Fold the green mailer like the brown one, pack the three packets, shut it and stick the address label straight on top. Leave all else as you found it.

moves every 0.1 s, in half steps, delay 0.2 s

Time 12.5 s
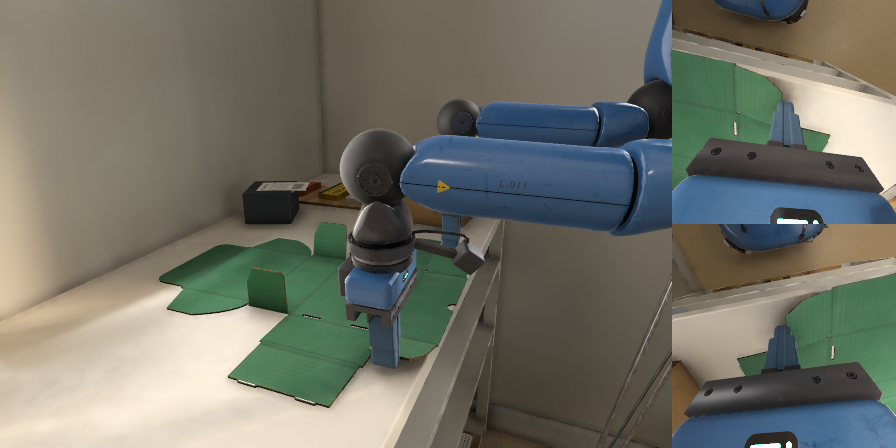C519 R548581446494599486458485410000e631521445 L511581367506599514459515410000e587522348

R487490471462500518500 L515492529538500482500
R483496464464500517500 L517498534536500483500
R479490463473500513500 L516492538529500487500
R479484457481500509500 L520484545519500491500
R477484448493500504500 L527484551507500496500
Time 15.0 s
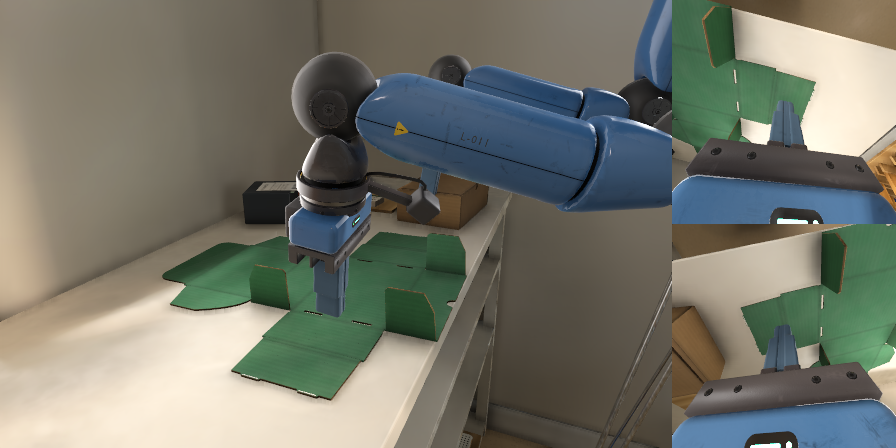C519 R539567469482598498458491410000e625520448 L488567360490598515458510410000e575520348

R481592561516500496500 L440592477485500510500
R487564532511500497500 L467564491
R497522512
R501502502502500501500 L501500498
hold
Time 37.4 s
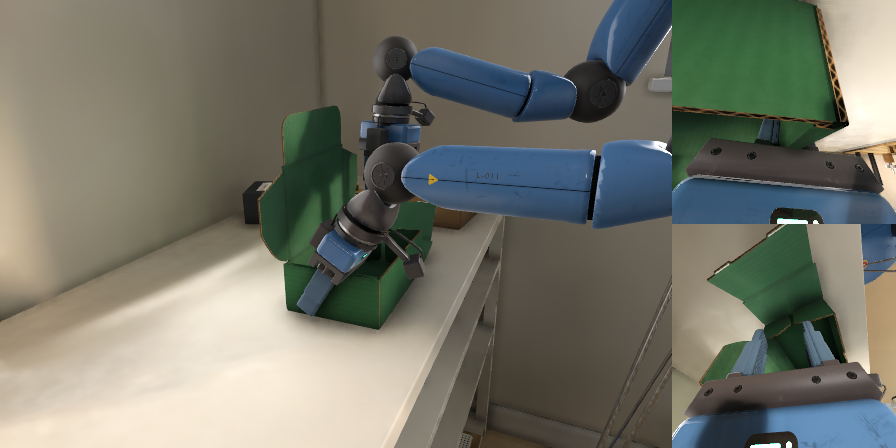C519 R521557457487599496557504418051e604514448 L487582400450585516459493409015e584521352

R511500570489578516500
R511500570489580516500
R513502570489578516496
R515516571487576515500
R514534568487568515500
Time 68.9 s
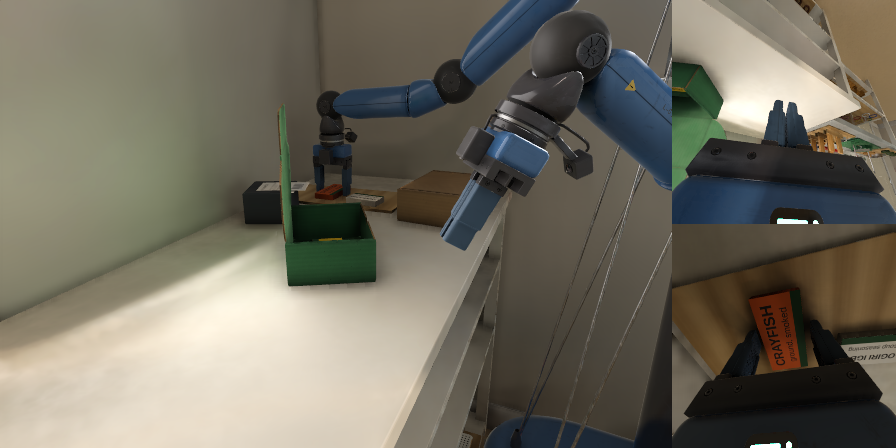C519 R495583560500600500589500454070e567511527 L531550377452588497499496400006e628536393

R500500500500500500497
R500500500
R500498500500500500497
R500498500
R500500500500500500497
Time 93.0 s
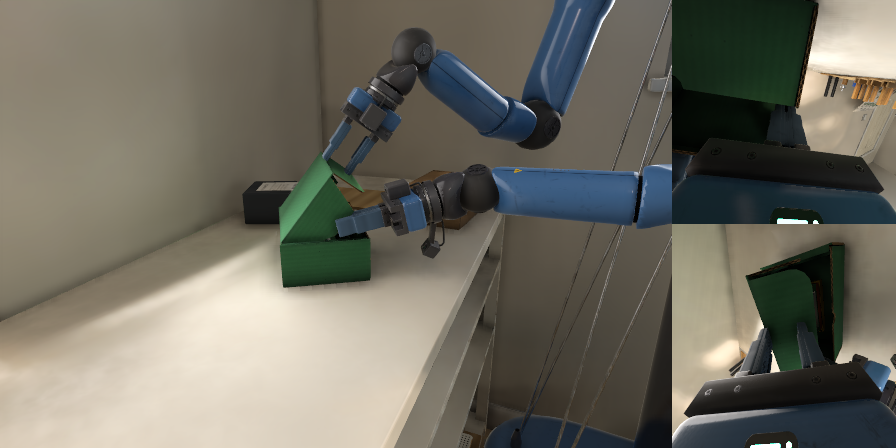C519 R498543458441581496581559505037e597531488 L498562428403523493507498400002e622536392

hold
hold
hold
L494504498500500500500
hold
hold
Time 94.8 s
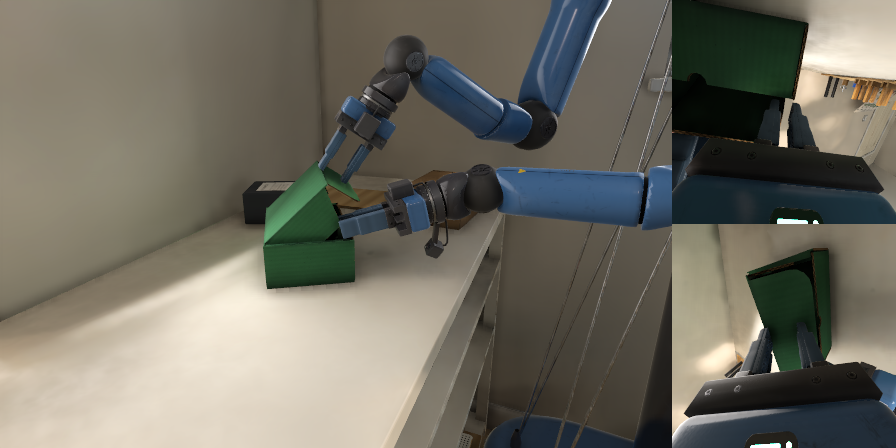C519 R496547458444583496583556505037e596531488 L508559428403524496504499400022e629536388

L504474420507502477511
L479478434507502475500
L469480450506504473500
L458482463505504468514
L435480488508506457500
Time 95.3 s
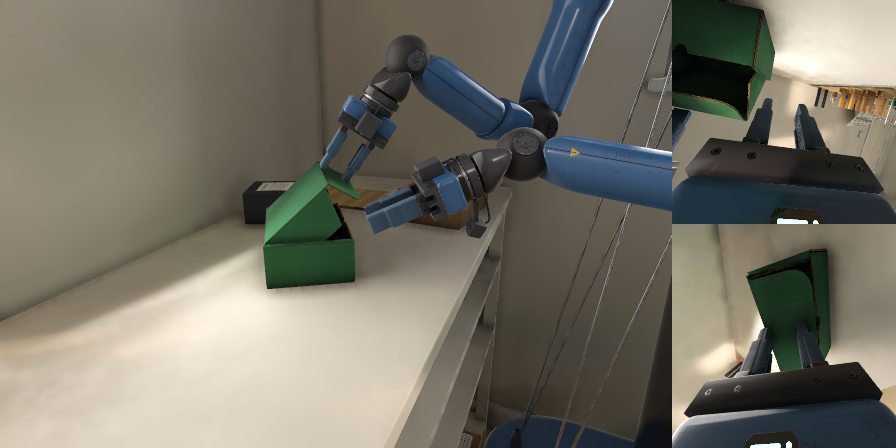C519 R496547458444583497583556505037e596531488 L508553411410543500502504400033e637535388

L413480513513508446514
L408488532514508442500
L412498546512508441511
L424510562511508445500
L435522575510506451510
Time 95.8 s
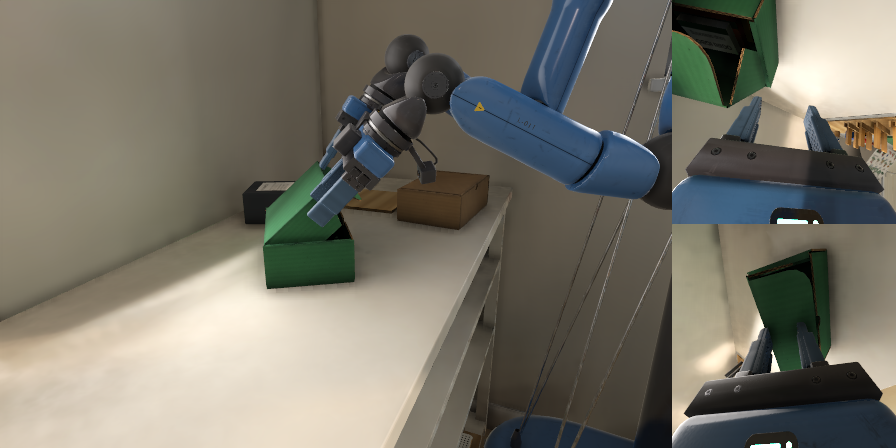C519 R496547458444583497583556505037e596531488 L486550415441580513499515401071e594532396

L448530581508506457500
L458534582508506463509
L466532569508504471500
L473526553506502479500
L478520542504502485500
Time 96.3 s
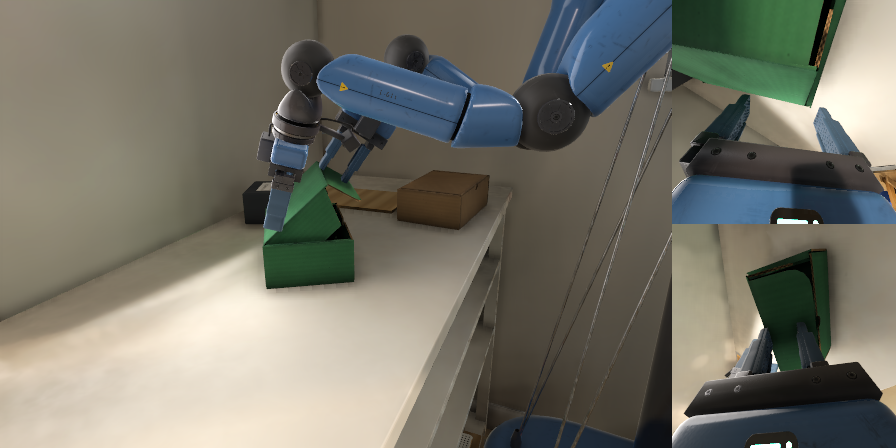C519 R496547458444583497583556505037e596531488 L471557436477595523501524403090e562513405

L482520543504502485500
L484522541504502485500
L492516529503500490500
hold
hold
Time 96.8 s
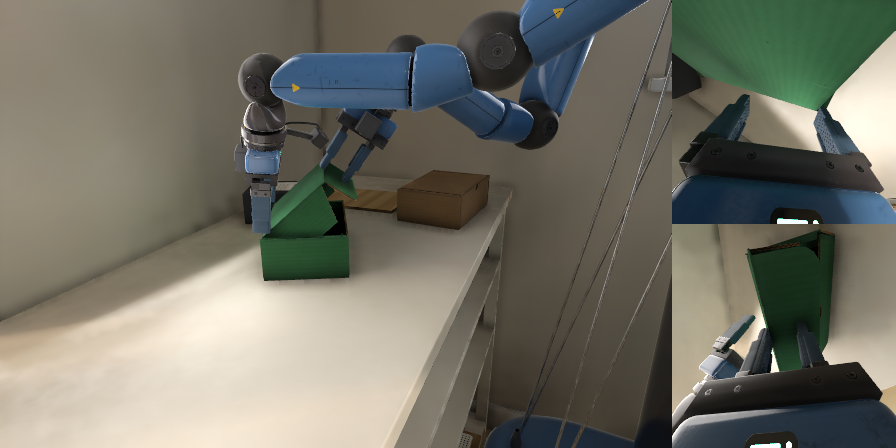C519 R496547458444583497583556505037e596531488 L466561445490596525503525403091e549495411

hold
L511540505
R501504498499500502500 L521570506
R508518500499500510500 L536580506503500497500
R516534502499500518503 L542570508
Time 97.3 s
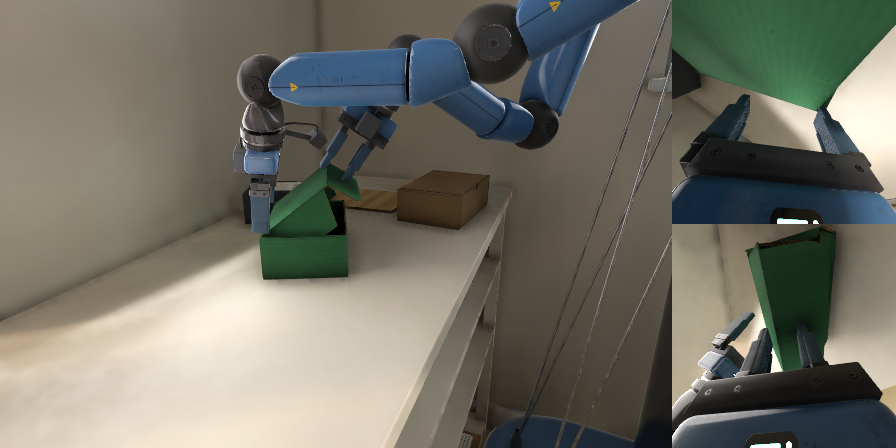C519 R497547458443582497582558505037e597531488 L467563445488596524502524403089e549496411

R520540504498500520500 L542570508
R520538502498498520500 L534568505
R516538500499500518500
R515534500498500516505
R520526502498500506500
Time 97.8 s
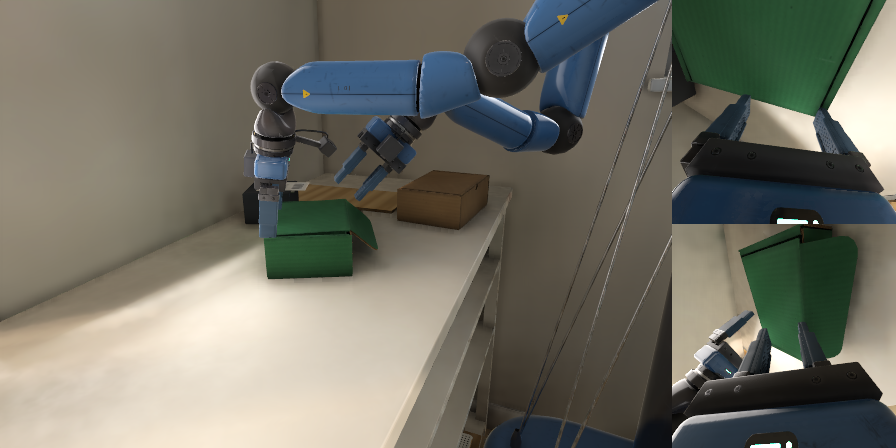C519 R503556459429571496571571504040e613536495 L469564445487597521501521402089e552500412

R526518503500500492507
R527526501502500471500
R525538501503500459500
R516546500503500461500
R508548500501500467500
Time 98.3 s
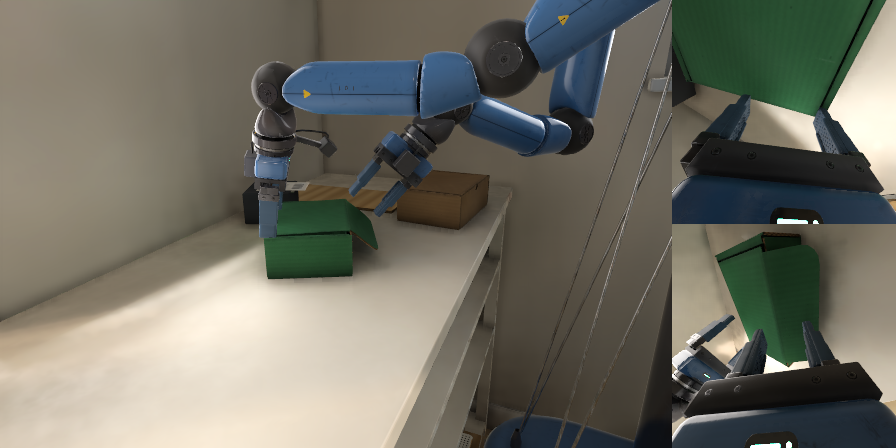C519 R512564459440580497580560505052e616536495 L469564445486597521500521402089e552500412

R502530501500500479500
hold
R496504501
hold
R494502500 L526560503
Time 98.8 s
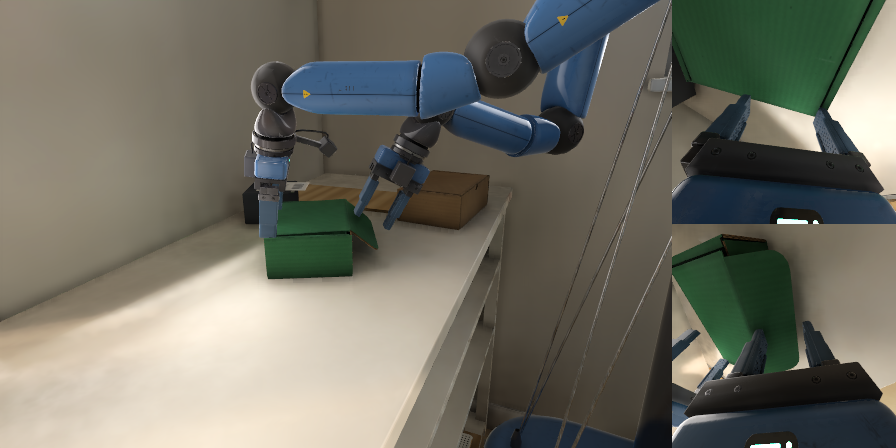C519 R514570459453588497588547505052e611535494 L469564445487597521500521402089e552500412

L514526502508498494500
L499490504503500503500
L467478522506502523500
L445482539511502536500
L456506538511502534500
L472524525508502525500
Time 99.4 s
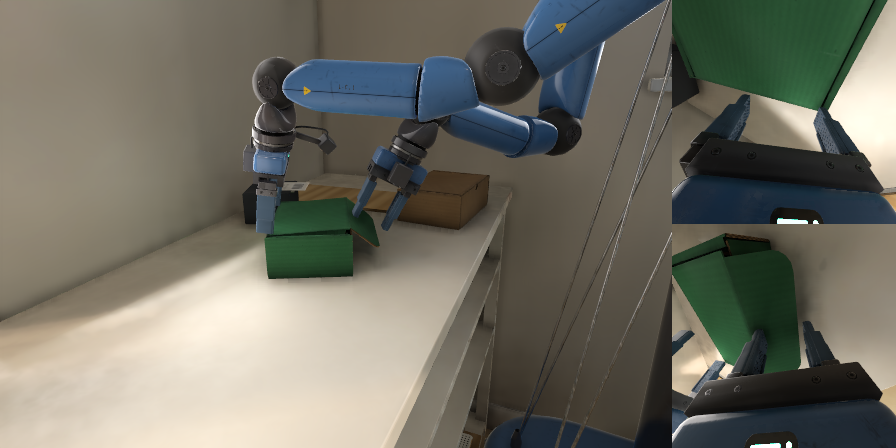C519 R513570459453588497588547505052e611536494 L464561449478595521496521402090e554502413

L486544513504500514500
R500502500 L497550503501500504500
R511502499 L514536496500500494500
R521500498 L529516494500500485500
R527498499 L537506494501500482500
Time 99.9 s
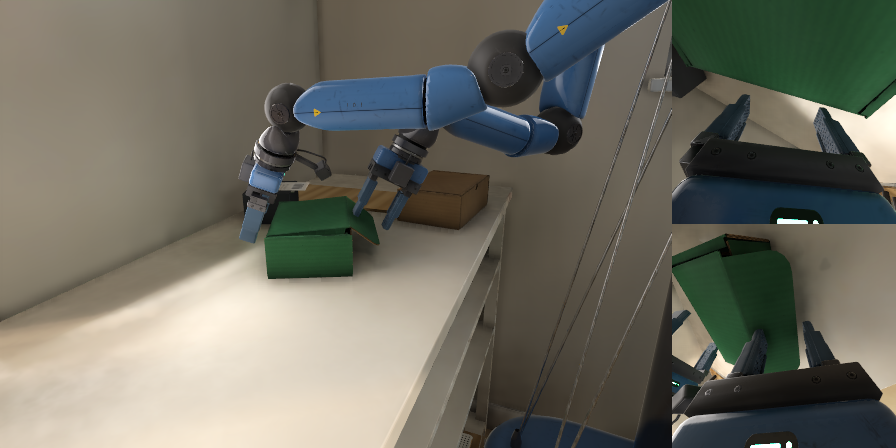C519 R513570459453588497588547505052e612535494 L460570453465590526492524403090e555503414

R527498499 L539504494501500482500
R528498497 L540506492499500481500
R526498497 L537506494500500479500
R523500498 L537506494500500479500
R521494500499500502500 L535506493501500482500
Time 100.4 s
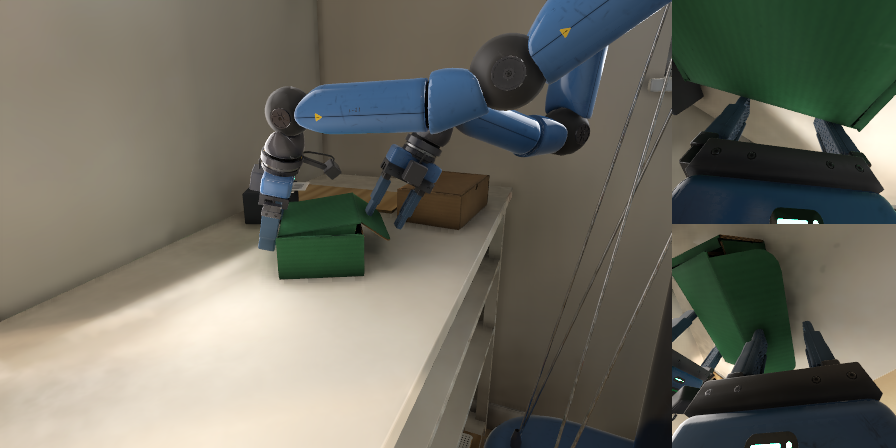C519 R521569459453588497588547505051e618536496 L469572451481595526497526403090e556504413

R510466507500502508500 L522504496499502489500
R500438515501504513500 L509502498499502496500
R495424517500504515500
R495428517500504515500
R497456512
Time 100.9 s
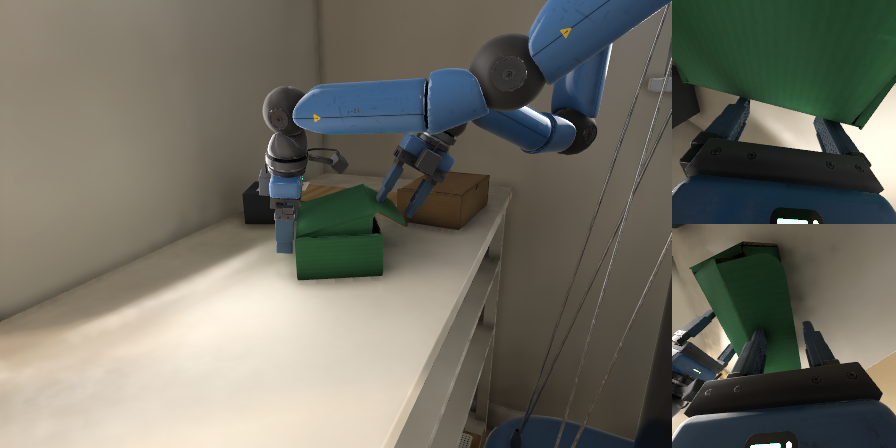C519 R524560461447585498585553503052e621536498 L475573450492596526500527404090e556504412

hold
hold
hold
R489510509499496510515 L501498502500494500500
R479518517499490518500 L505500504500490500500
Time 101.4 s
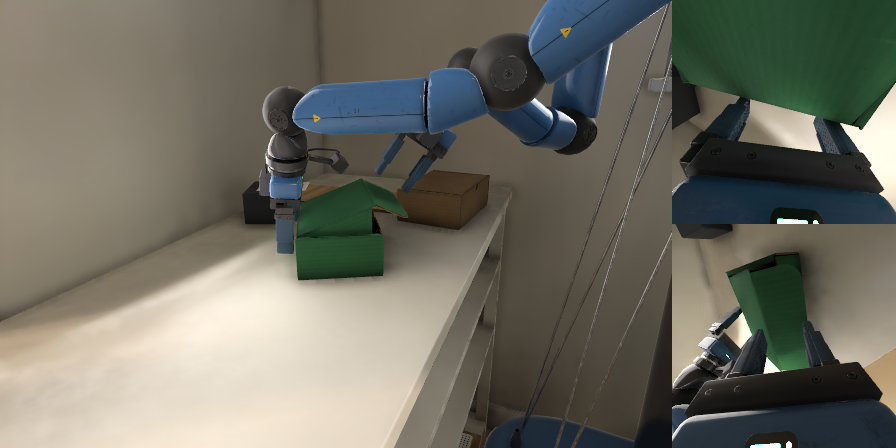C519 R523552463443582499582557502052e621536498 L475573450492596526500526404090e556504412

R474526511500492515500 L505500504
R468528503500498506521
R461526497498500506500
R457520496498500506500
R457506496501500504492
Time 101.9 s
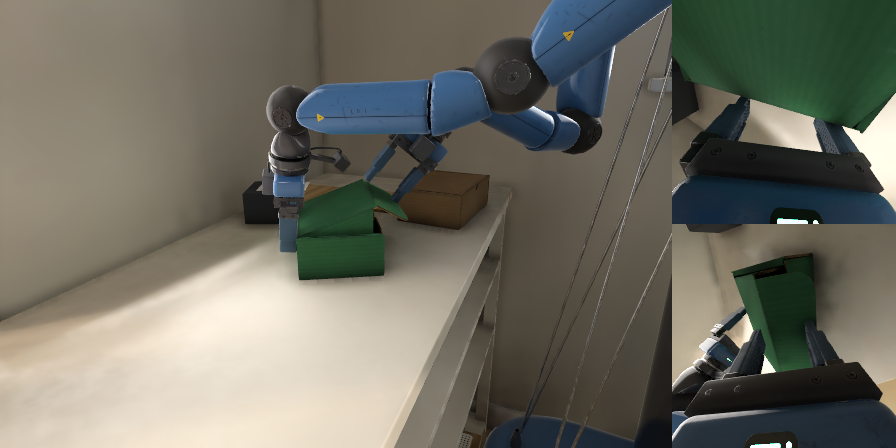C519 R515559465435576495575566505073e623536499 L476572451490596526504526404090e557505412

R461492497501500502482
R467476499501500498500 L502502501500500500500
R473466499499500496474
R469460498500500494500
R463464498502500494500
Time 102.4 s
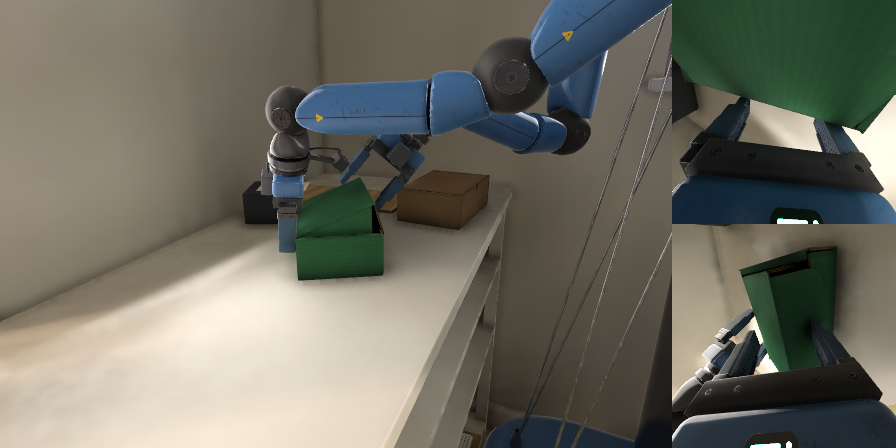C519 R507556464436577495577564506054e614536496 L474572451489596526505526404090e556505412

R469478498500502500500
hold
L521500506
hold
R484500500
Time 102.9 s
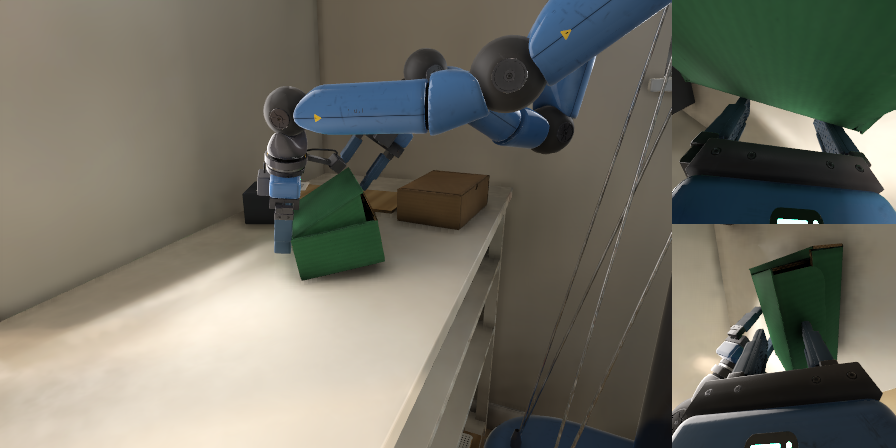C519 R504551464441581496581559506049e607535493 L473572450488596525506526404090e556505412

hold
R484502500
R494506500499500510500
R506510500499498510500
R515512500499498510500
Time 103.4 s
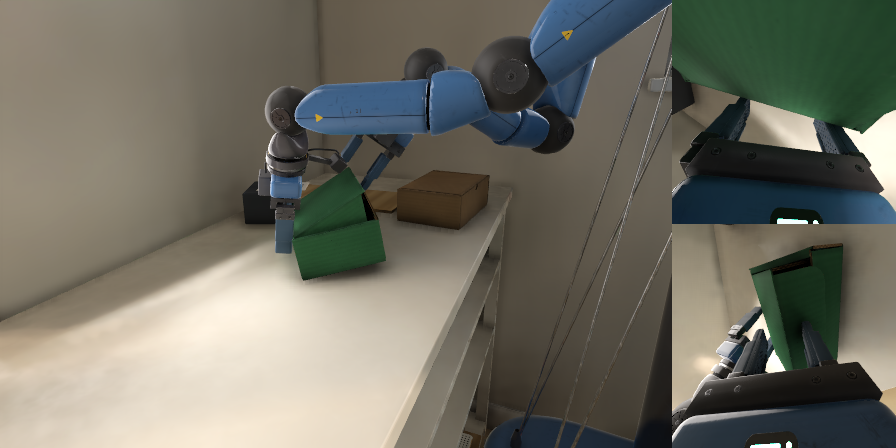C519 R504551464441580495580560507049e608535493 L473572450488596525506526404090e556505412

R518510501499498510503
R522512502
R527512501498500506497 L503496497498502499500
R542500497499500510500 L500468477491498504500
R560490492500500515479 L501442452486496506500
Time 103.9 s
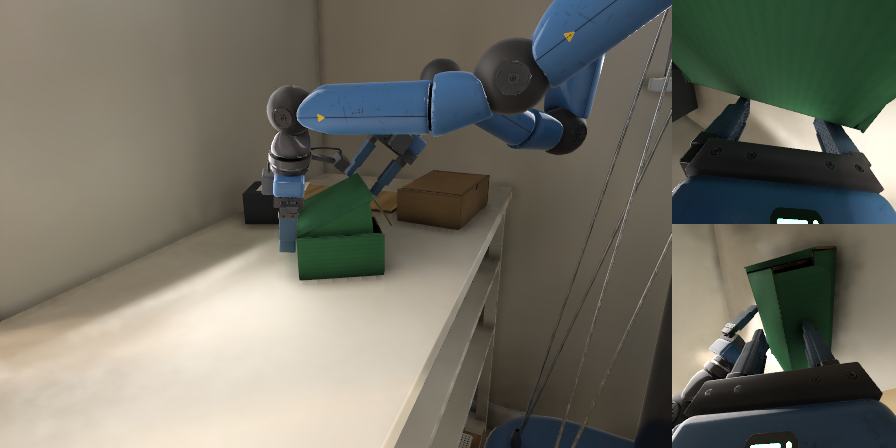C519 R510554464436577494577564507051e617536497 L475572450490596525505526403090e557506412

R571496485498500520500 L514448421488496505500
R573508477497500524466 L529470396493498504500
R568516471497500526500 L537488384
R559524469497500526488 L542498387
R540540468497500526500 L563504418
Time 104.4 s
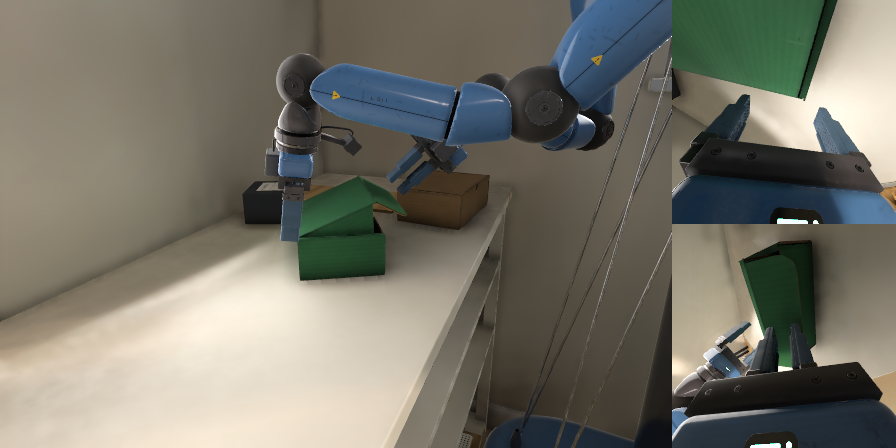C519 R530555459421561493561579506010e637535509 L482561425484597516507518402090e567517403

R521550469497500524492 L583508457
R513554470498500522500 L594508489
R510552472498500520500 L592506507
R507530481499500512500 L558506508
R502508494499500504500 L520504504501500498500
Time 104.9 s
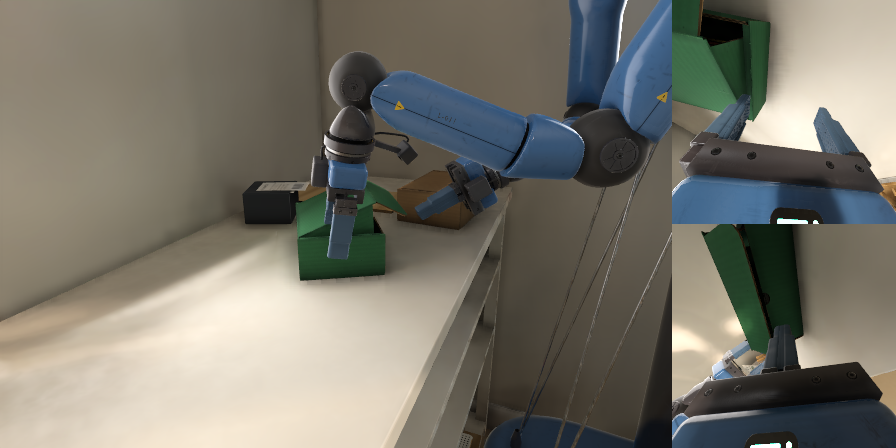C519 R535568451410544492543590505000e639534517 L502563418484597516507518402090e587529397

R498502499
hold
hold
hold
hold
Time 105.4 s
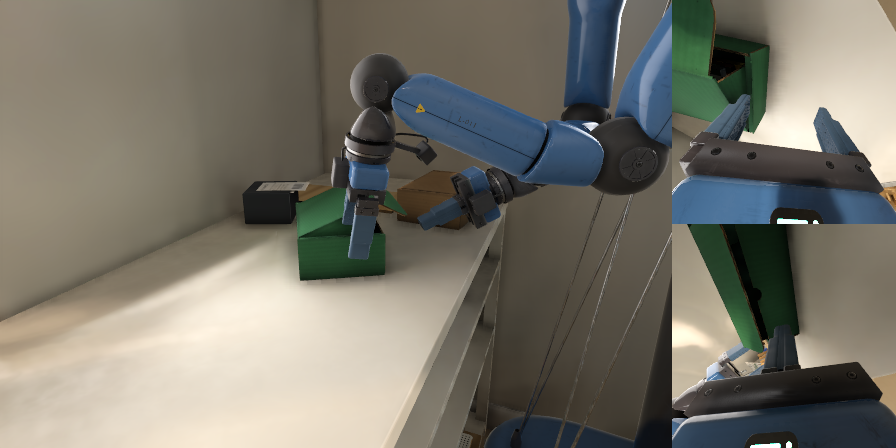C519 R535569450410542491542591504000e638534517 L504563418485597517507518402090e589530397

R502498501
R502498501
hold
hold
hold
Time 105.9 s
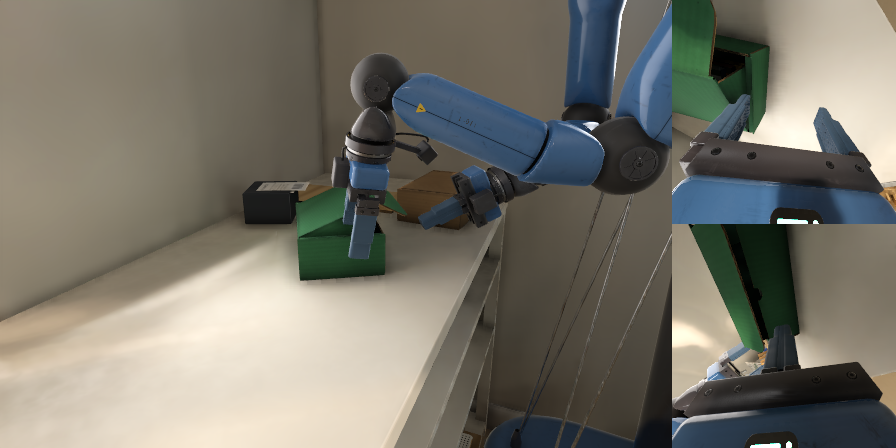C519 R536569450410542492542591504000e638534517 L504563418485597517507518402090e589530397

R475504499 L500516506500498500500
R449508498500498500500 L501532511
R437508495 L500534508
R443506494 L499526504
R466482497 L498516499
